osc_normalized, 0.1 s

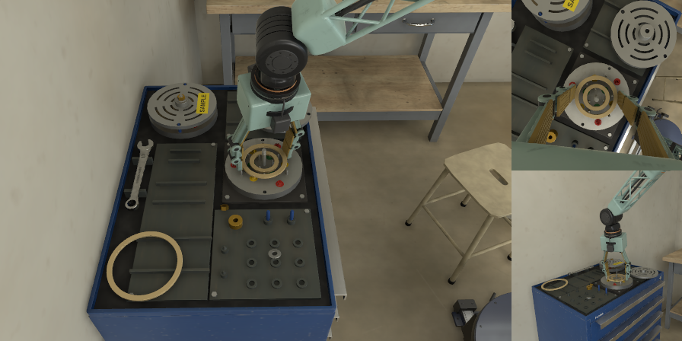R 962 -222 50, 7 -20 -98, -95 -31 0, 106. Camera 991 469 763, -1 -67 -74, -100 1 0

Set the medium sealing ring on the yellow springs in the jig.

[-0.001, 0.000, -0.005, 0.000, 0.000, 0.000, -0.14]
